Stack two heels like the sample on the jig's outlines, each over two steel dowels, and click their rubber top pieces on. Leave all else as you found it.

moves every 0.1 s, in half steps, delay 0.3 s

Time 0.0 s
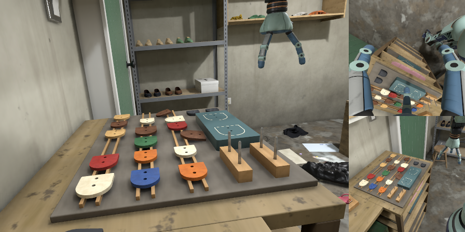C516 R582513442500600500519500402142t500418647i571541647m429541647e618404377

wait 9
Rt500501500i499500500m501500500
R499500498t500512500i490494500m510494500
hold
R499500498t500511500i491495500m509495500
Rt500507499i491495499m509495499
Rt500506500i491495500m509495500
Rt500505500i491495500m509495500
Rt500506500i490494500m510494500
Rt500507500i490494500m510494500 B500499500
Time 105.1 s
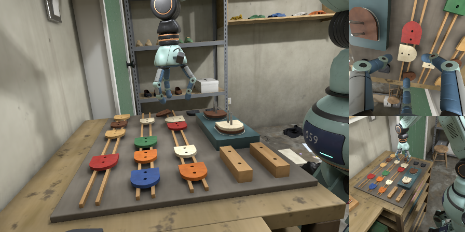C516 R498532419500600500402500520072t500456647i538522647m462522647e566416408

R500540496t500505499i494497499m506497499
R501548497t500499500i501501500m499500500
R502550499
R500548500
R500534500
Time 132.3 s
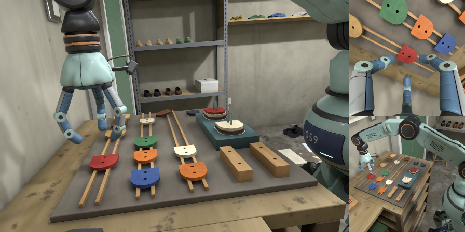C516 R462536353500600500512500401052t500464645i529517645m471517645e541448379

R499540498
R500532500
R500524500
R500514500
R500508500
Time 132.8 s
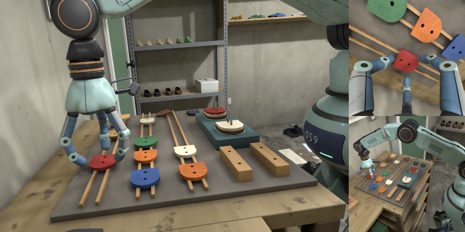C516 R462547353500600500513500401064t500460646i535520646m466520646e539452378

hold
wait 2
Rt500511500i490494500m510494500
hold
Rt500512500i490494500m510494500
Rt500502499i497498499m503498499
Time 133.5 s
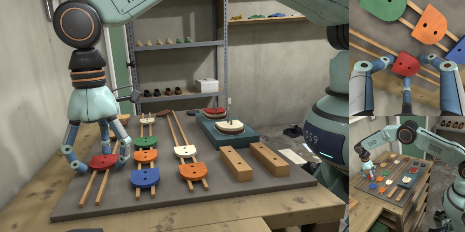C516 R462549353500600500513500401064t500460646i535520646m466520646e539453378

Rt500508497i489493496m511494496
Rt500513495i481489492m518489492
Rt500516494i480488491m520489491
Rm519489492
hold
Ri480489492
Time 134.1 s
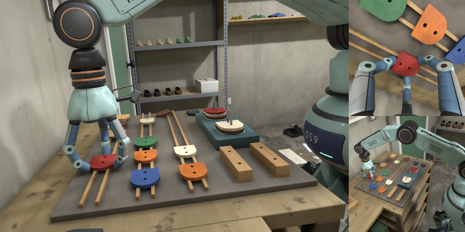C516 R462549353500600500513500401051t500467647i530517647m471516647e539453378

hold
R500494500
R500486500
R503468501
R506448504
R524434508
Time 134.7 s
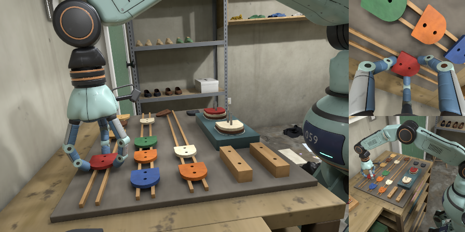C516 R462548353500600500513500401051t500467646i530517646m471516646e539453378

R547432515
R569442522
R583458529
R591472532
R593484533
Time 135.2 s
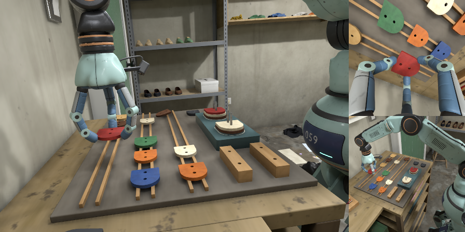C516 R471532356499600500513500401051t500467646i530517646m471516646e548436381

R595490532
R595496532
R595498532
R593500533501502497500
R593500533
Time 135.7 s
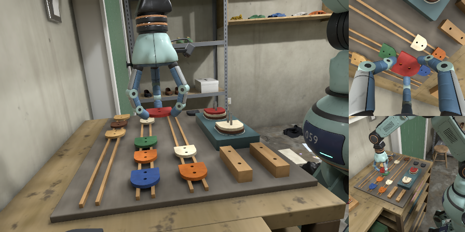C516 R497527365499600499513500401051t500467646i529517646m471516646e567416388

R593500533
R590502530
R582506527
R561510521
R537514513
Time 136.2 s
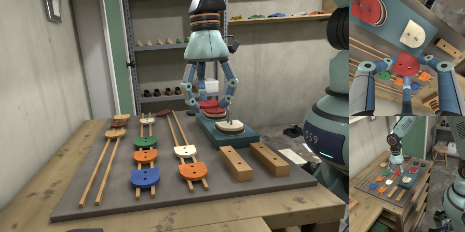C516 R523528374499600500512500401051t500467646i529517646m471516646e584405394

R516514506
hold
hold
hold
hold
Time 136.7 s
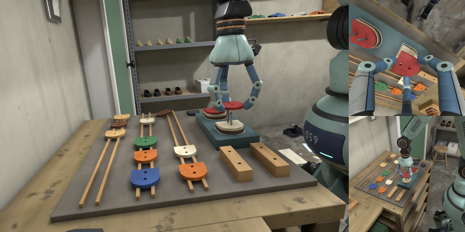C516 R532530377500600500512500401051t500467646i529517646m471516646e589403395

R498504501
R498508501
R497510499502500499500
R498512501m519491492
R500512500
R500510500
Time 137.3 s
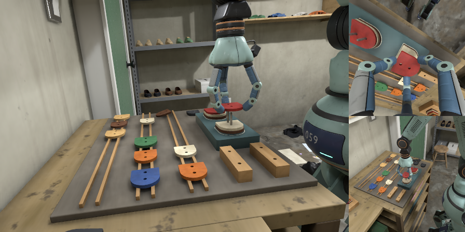C516 R532531378500600500512500401051t500467646i529517646m471516646e587404395

R500510500
R500512500
R500514500
R500514500
R500512500
